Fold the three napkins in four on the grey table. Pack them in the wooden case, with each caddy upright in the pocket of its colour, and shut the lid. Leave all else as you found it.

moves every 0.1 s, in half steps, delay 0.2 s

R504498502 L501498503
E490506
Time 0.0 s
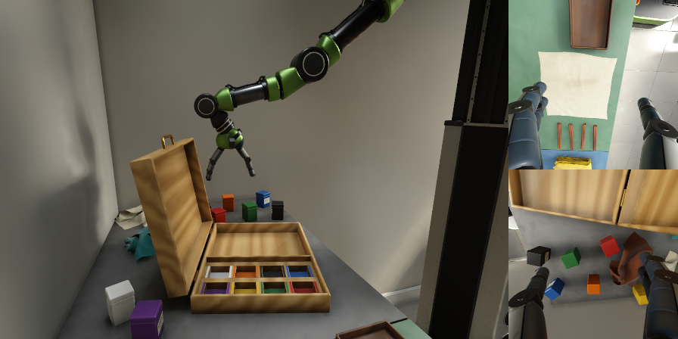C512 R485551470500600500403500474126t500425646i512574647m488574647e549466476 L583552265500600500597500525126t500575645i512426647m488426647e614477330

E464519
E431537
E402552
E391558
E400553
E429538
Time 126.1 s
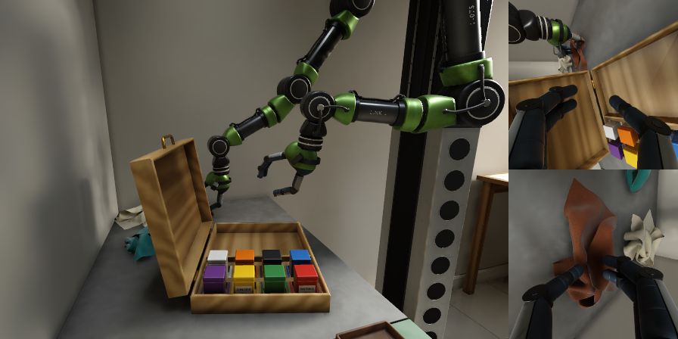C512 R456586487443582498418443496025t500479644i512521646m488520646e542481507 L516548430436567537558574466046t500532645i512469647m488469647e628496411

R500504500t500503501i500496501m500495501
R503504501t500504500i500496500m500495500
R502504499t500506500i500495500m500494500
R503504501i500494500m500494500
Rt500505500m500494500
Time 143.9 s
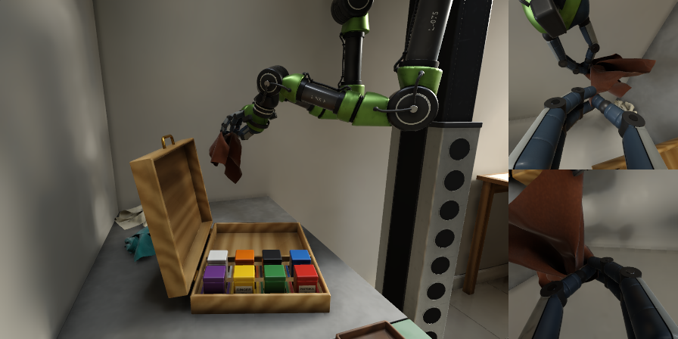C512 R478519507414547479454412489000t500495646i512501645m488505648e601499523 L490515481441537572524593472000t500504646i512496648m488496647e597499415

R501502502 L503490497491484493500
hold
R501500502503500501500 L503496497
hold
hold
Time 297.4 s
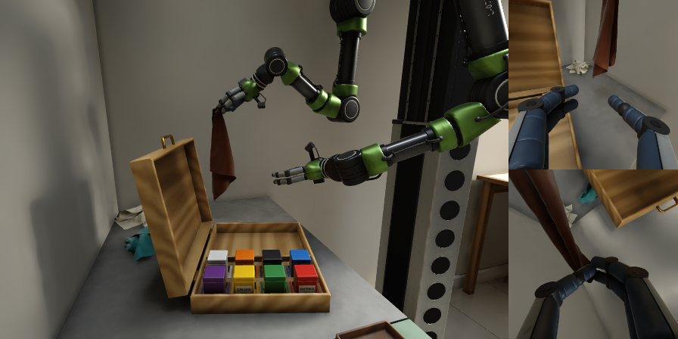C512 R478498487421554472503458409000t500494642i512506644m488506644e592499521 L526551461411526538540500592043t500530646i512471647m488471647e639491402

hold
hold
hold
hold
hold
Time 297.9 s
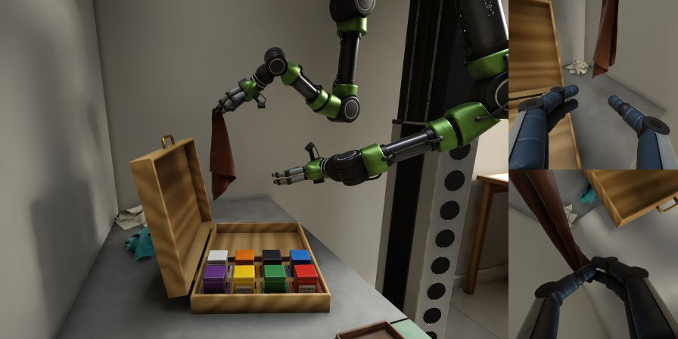C512 R478498487421554472503458409000t500494642i512506644m488506644e592499521 L526551461411526538540500592043t500530646i512471647m488471647e639491402

hold
hold
R503498501503498503500
R503498501508494506500
R503498501516490509500
R503498501523486511500
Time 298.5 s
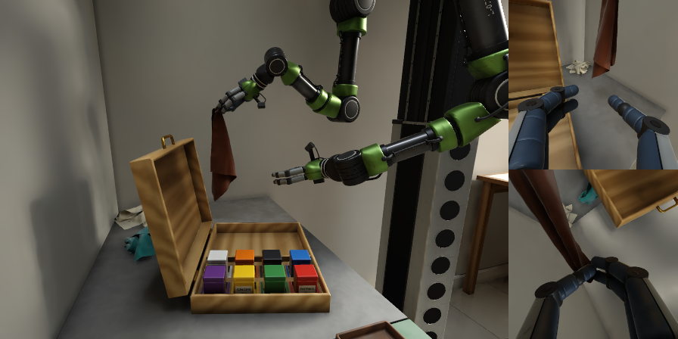C512 R478498487421554472504459409000t500494642i512506644m488506644e592499521 L526551461411526538540500592043t500530646i512471647m488471647e639491402

R502500499528484513500
R502500499529482515500
R502500499529482515500
R503498501529482515500
R503498501529484515500
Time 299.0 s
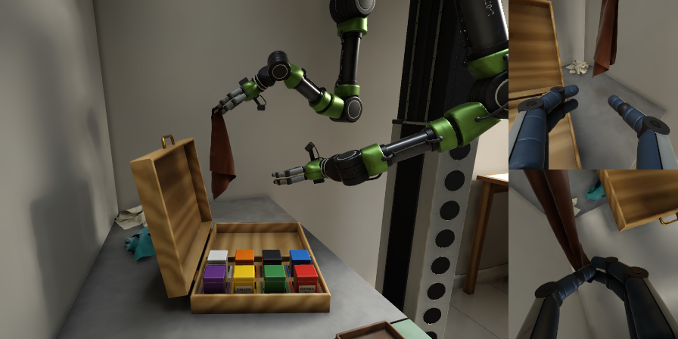C512 R478498487419552473516474405000t500494642i512506644m488506644e595499523 L526551461411526538540500592043t500530646i512471647m488471647e639491402

R503500501529482515500
R503500501529482515500
R503500501529482515500
R503500501529482517500
R504500501531482516500i500493497
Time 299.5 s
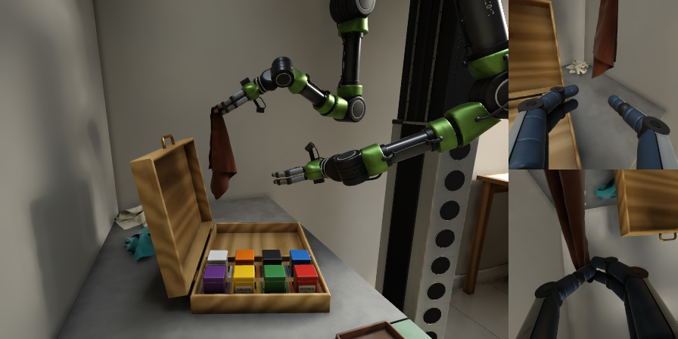C512 R478498487418550473529495404000t500495642i512506644m488506645e599499525 L526551461411526538540500592043t500530646i512471647m488471647e639491402

R502500499531482516500
R502500499529484515500
R502500499529484515500
R503498501529482515500
R503498501531484515500
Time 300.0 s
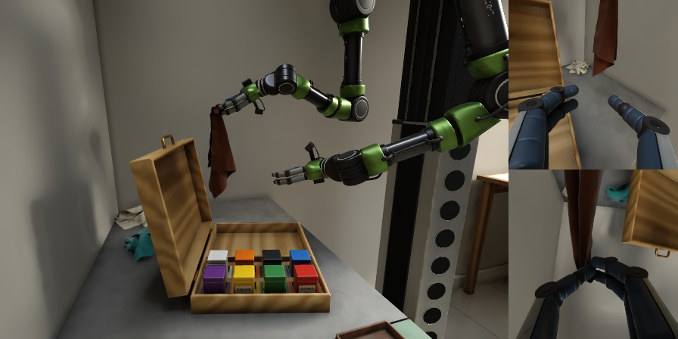C512 R478498487416547473539518410000t500495642i512505644m488506645e603498528 L526551461411526538540500592043t500530646i512471647m488471647e639491402

R503500501531484515500
R502500499531486515500m500493497
R502500499531486515500
R502500499533486514500
R503500501533486514500
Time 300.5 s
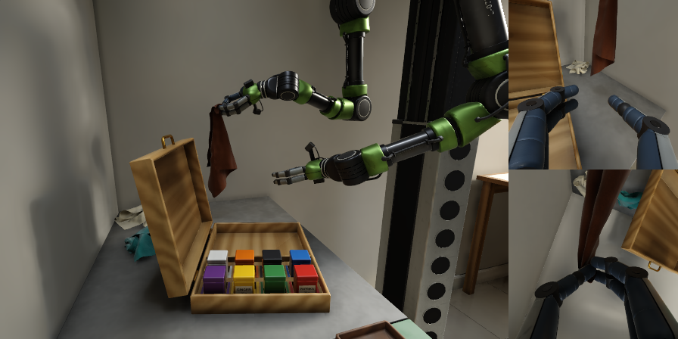C512 R478498487415545474545540420000t500495642i512505644m488506645e606498529 L526551461411526538540500592043t500530646i512471647m488471647e639491402

R503500501533486514500
R503498501533486514500
R502498499531486515500
R502500499531486515500
R502500499531486515500t500508497
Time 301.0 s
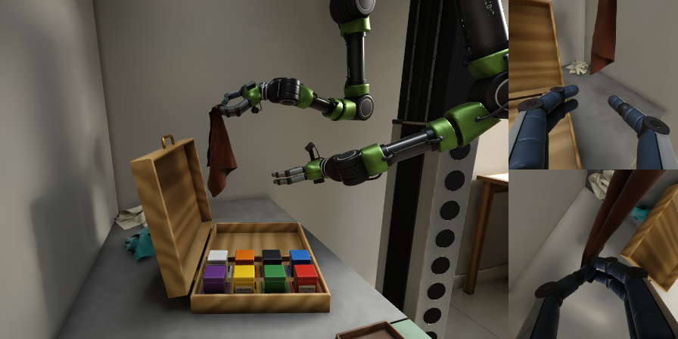C512 R478498487413543475548560436000t500495642i512505644m488506645e609497531 L526551461411526538540500592043t500530646i512471647m488471647e639491402

R503500501533486514500
R502500499533486514500
R502500499533486514500t500509496i500492497
R502500499533486514500
R503500501531486515500
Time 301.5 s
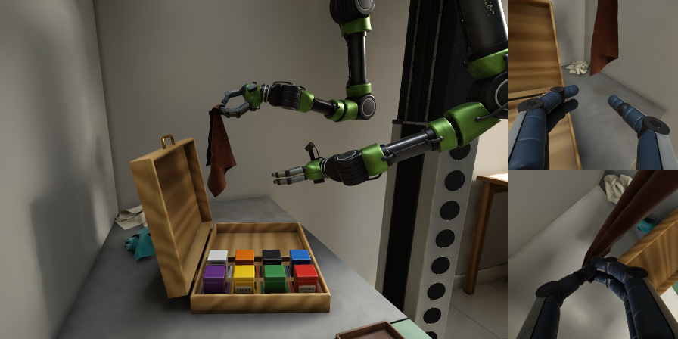C512 R478498487412540476547576455000t500495642i512506645m488506645e612497532 L526551461411526538540500592043t500530646i512471647m488471647e639491402

R503500501527488511500m500492497
R503500501520490510500
R500500500513494506500
hold
hold
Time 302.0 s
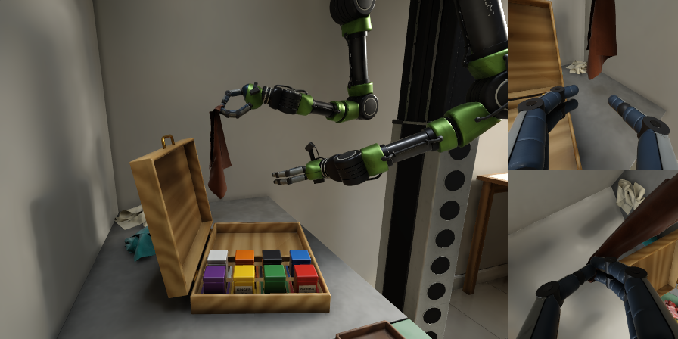C512 R478498487411538476543586474000t500495642i512505645m488506645e614496532 L526551461411526538540500592043t500530646i512471647m488471647e639491402

hold
hold
hold
R503498501502500499500
hold
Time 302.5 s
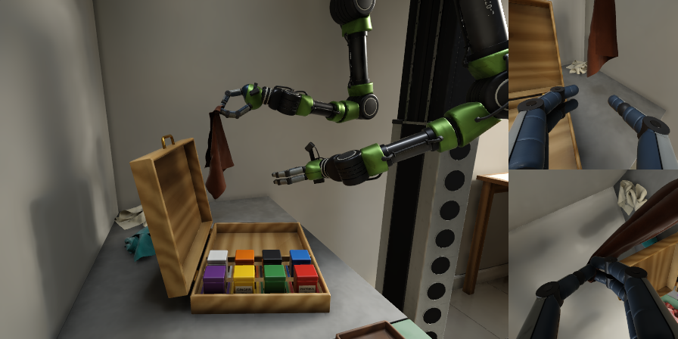C512 R478498487410537476543587475000t500495642i512505645m488506645e614496531 L526551461411526538540500592043t500530646i512471647m488471647e639491402

hold
hold
hold
hold
hold
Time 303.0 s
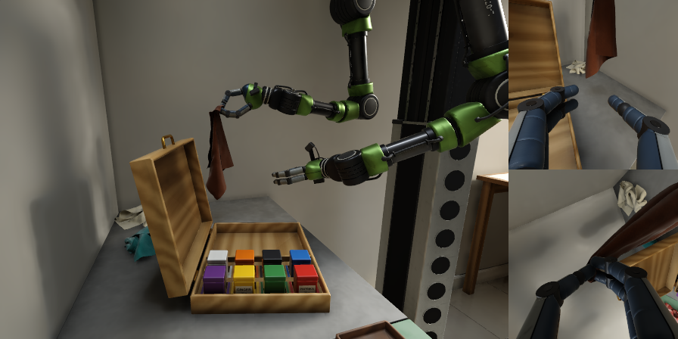C512 R478498487411538476543587476000t500495642i512505645m488506645e614496531 L526551461411526538540500592043t500530646i512471647m488471647e639491402

hold
hold
hold
hold
hold
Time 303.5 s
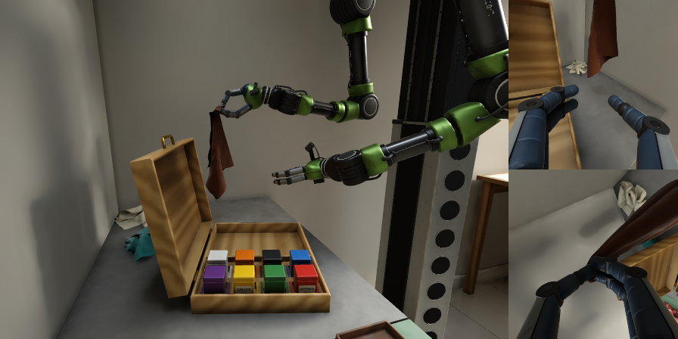C512 R478498487411538476543587476000t500495642i512505645m488506645e614496531 L526551461411526538540500592043t500530646i512471647m488471647e639491402

hold
hold
hold
hold
hold
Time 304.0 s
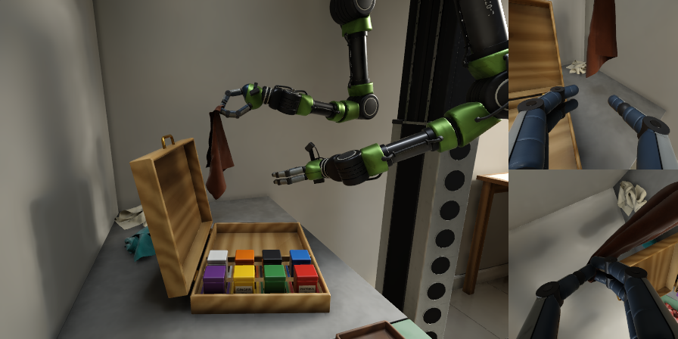C512 R478498487411538476543587476000t500495642i512505645m488506645e614496531 L526551461411526538540500592043t500530646i512471647m488471647e639491402

hold
hold
hold
hold
hold
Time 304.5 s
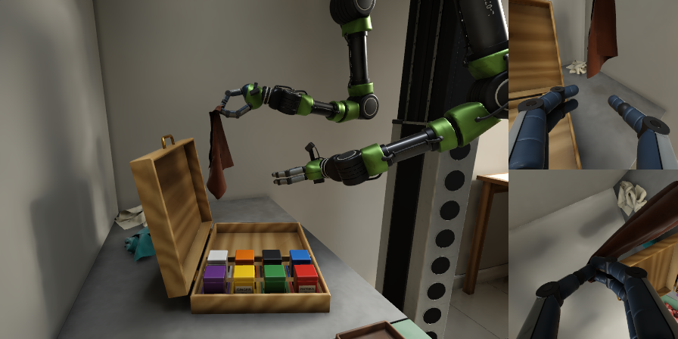C512 R478498487411538476543587476000t500495642i512505645m488506645e614496531 L526551461411526538540500592043t500530646i512471647m488471647e639491402

hold
hold
hold
hold
hold
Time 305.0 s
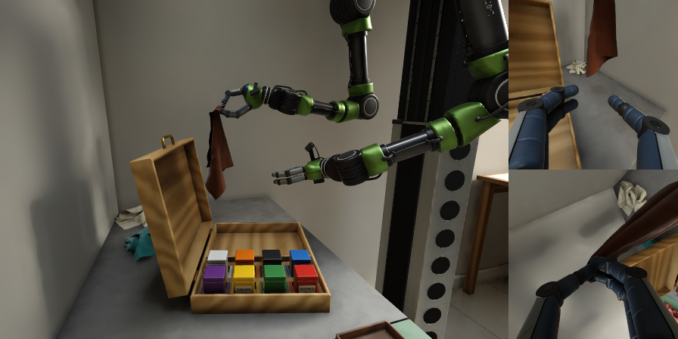C512 R478498487411538476543587476000t500495642i512505645m488506645e614496531 L526551461411526538540500592043t500530646i512471647m488471647e639491402

hold
hold
hold
hold
hold
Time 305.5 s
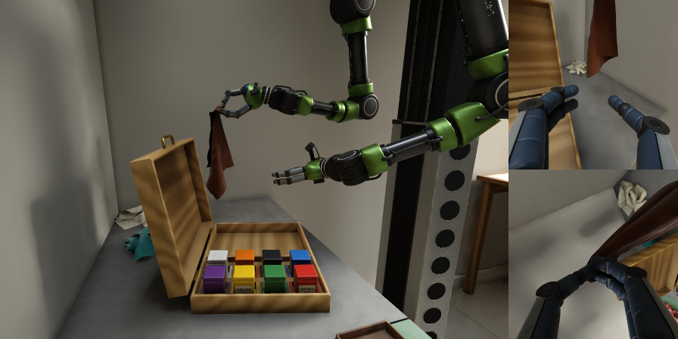C512 R478498487411538476543587476000t500495642i512505645m488506645e614496531 L526551461411526538540500592043t500530646i512471647m488471647e639491402

hold
hold
hold
hold
hold
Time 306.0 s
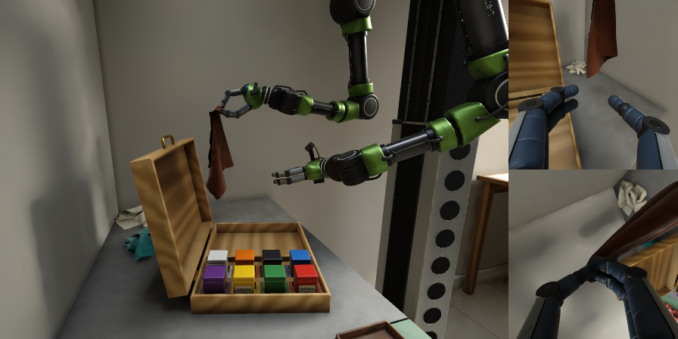C512 R478498487411538476543587476000t500495642i512505645m488506645e614496531 L526551461411526538540500592043t500530646i512471647m488471647e639491402

R504502505499500498500 L496502506501504502500
R510506509500500494500 L489506510501510502500
R514512516502502489500 L481512517499516504500
R520516520503502484500 L475516524500522506500
R523518522504500482500 L469516526501526508500
R526518518503500480500 L466516525501530508500
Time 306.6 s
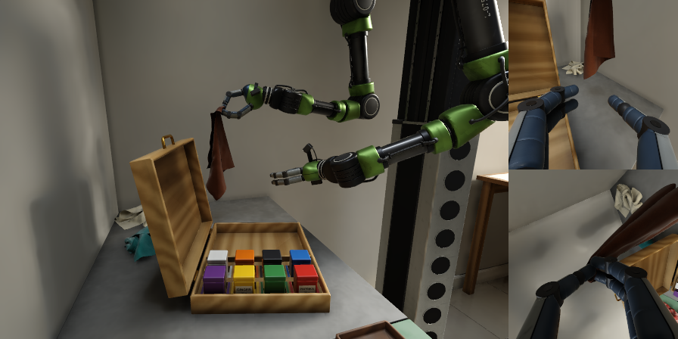C512 R479499488412541477546586476000t500495642i512505645m488506645e615496532 L524552462413525543544501590043t500530646i512471647m488471647e637492404

R526516512504498482500 L467516520500530506500
R526514508505494483500 L466516518499530504500
R525512506505492483500 L465514515501530504500
R527508503504490486500 L466512512501532504500
R526502501504490488500 L467506508501532504500
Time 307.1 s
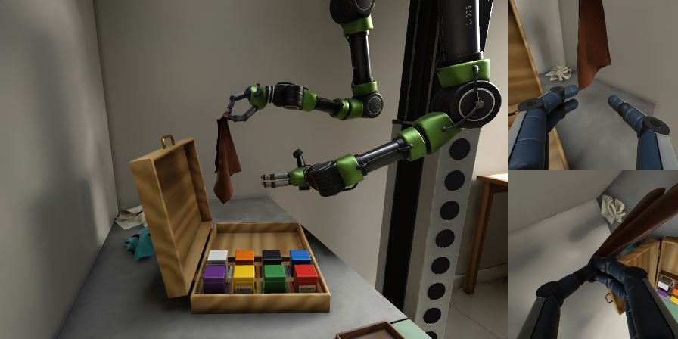C512 R484503491418552477557580479000t500495642i512505645m488506645e619495533 L518555467422520559561503579043t500530646i512471647m488471647e624496409

R527498499503488490500 L467502503503532503500
R528494496504488492500 L467500501503530501500
R528490494502486493500 L468498499503530501500
R527488492501486496500 L469496496504530501500
R527484492502486499500 L471494491504530501500
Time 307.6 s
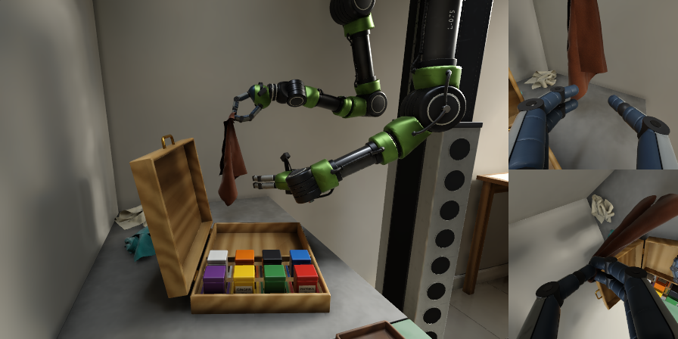C512 R489504491424559472564575485000t500495642i512505645m488506645e623494533 L512556469435517574576503565043t500530646i512471647m488471647e608499412

R527480492501486502500 L471488485506530498500
R524476491501486504500 L474484482506530498500
R521474493499488504500 L479482482504526499500
R517478494 L483484483504522499500
R511482496501494502500 L492488488
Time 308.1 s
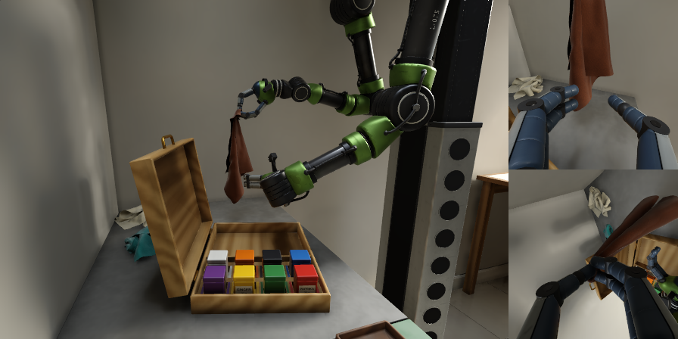C512 R493501490427560467565575491000t500495642i512505645m488506645e627492533 L507555468450515585586501551043t500530646i512471647m488471647e591498412

hold
L501496497
hold
hold
hold
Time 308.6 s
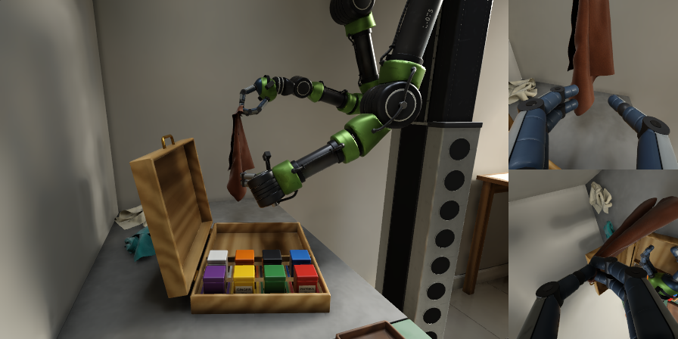C512 R495498489428559464565576494000t500495642i512505645m488506645e629492533 L505553466458514590591500542043t500530646i512471647m488471647e583497411

hold
hold
hold
hold
hold
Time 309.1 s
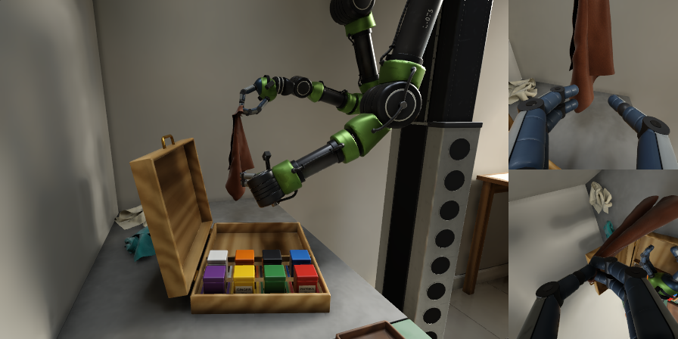C512 R495498489428559464565576494000t500495642i512505645m488506645e628492533 L505553466458514590591500542043t500530646i512471647m488471647e583497411

hold
hold
hold
hold
hold
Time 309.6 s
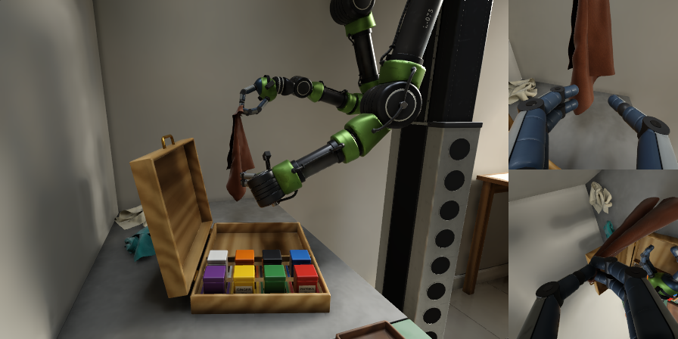C512 R495498489428559464565576494000t500495642i512505645m488506645e628492533 L505553466458514590591500542043t500530646i512471647m488471647e583497411

hold
hold
hold
hold
hold
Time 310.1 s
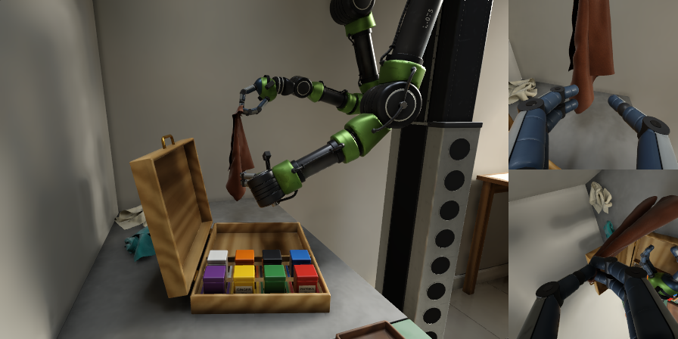C512 R495498489428559464565576494000t500495642i512505645m488506645e628492533 L505553466458514590591500542043t500530646i512471647m488471647e583497411

L492500501
L481500500t500499500i500501500m500501500
L466502499
L453504498
L444504497t500499500i500501500
L440506498m500501500
L440506498498500501500t500499500i500501500
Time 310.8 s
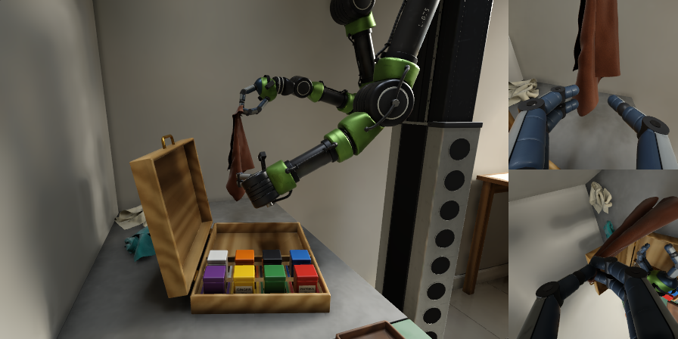C512 R495498489428559464565576494000t500495642i512505645m488506645e628492533 L500553466458514590591500542041t500530646i512471647m488471647e577495411

L442506497
L448506497t500499500i500501500m500501500
L461502497e376422493
L478498499e407438495
L491496499
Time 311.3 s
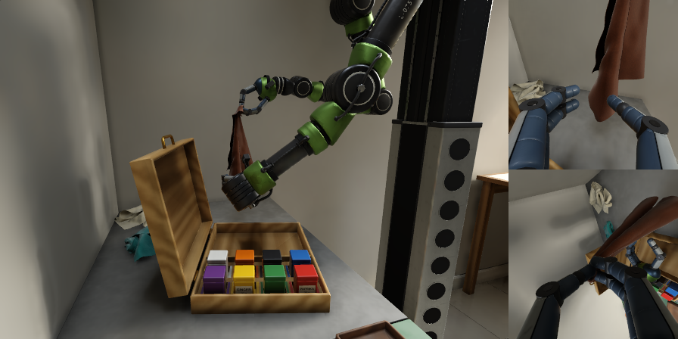C512 R495498489428559464565576494000t500495642i512505645m488506645e629492533 L490555465458513590591500542040t500529646i512472647m488472647e557487410

L500496500
hold
hold
hold
R502500499
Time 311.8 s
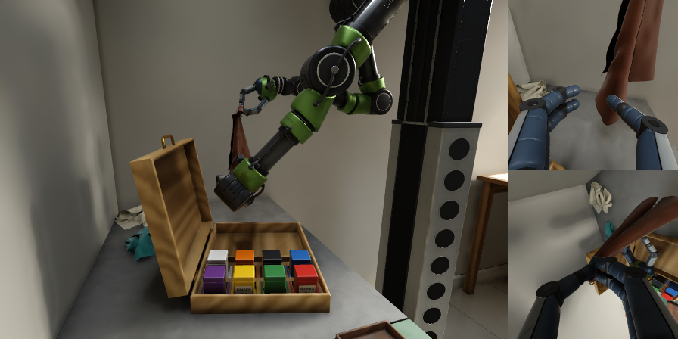C512 R495498489428559464565576494000t500495642i512505645m488506645e629492533 L485555465458514590591500542039t500528646i512473647m488473647e546479410

hold
hold
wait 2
L503500501
L503502503497498499500e514512504
L500508506496496499500e530522506
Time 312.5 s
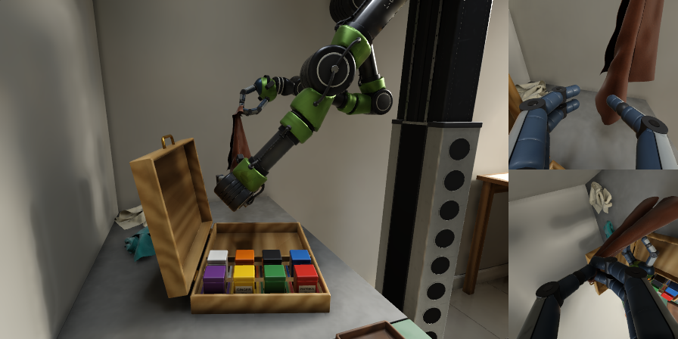C512 R495498489428559464565576494000t500495642i512505645m488506645e629492533 L485555465458514590591500542039t500528646i512473647m488473647e545479410

L501512510495494498500e548534508
L503514514493490498500e563544511
L505510515493488498500e577550513
L510504517495486498500
L512496517497486497500
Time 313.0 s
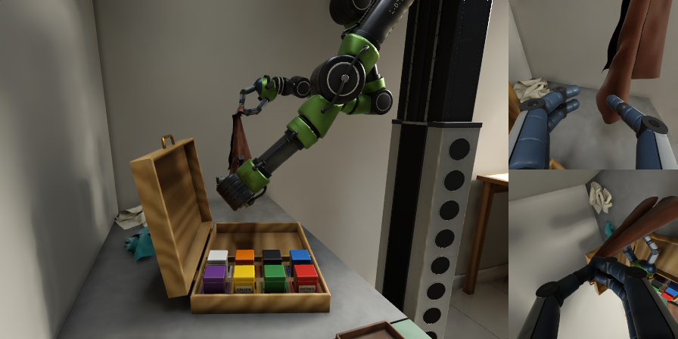C512 R495498489428559464565576494000t500495642i512505645m488506645e629492533 L485557466456517588590500544039t500528646i512473647m488473647e551483411

L515490514497486497500
L515486512499488498500
L513486508499492498500
L510490505
hold
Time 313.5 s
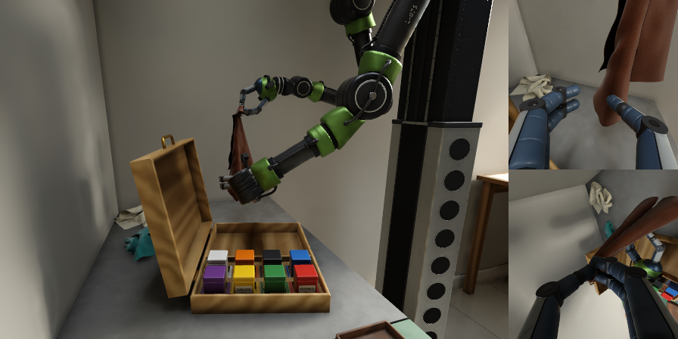C512 R495498489428559464565576494000t500495642i512505645m488506645e629492533 L487557469449521583585500553038t500528646i512473647m488473647e568492413

L504498501500498500500
hold
hold
hold
hold
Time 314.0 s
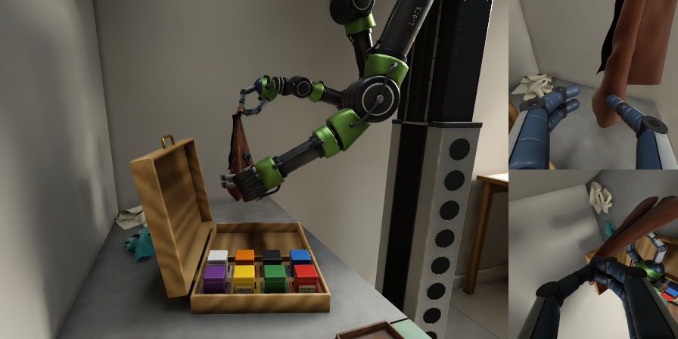C512 R495498489428559464565576494000t500495642i512505645m488506645e629492533 L488556470447521582584500554038t500528646i512473647m488473647e572493413

hold
L502498499
hold
L501498497
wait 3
L502500506
L502500512
L501502521501500502500
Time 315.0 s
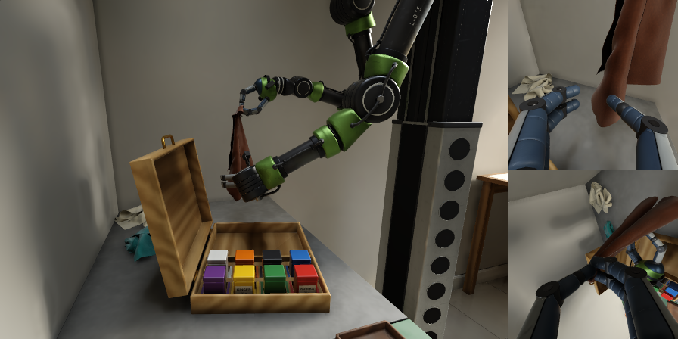C512 R495498489428559464565576494000t500495642i512505645m488506645e629492533 L488556470447521582584500554038t500528646i512473647m488473647e572493413

L499502526
L496504531
L495502534
L495502534
L493502534
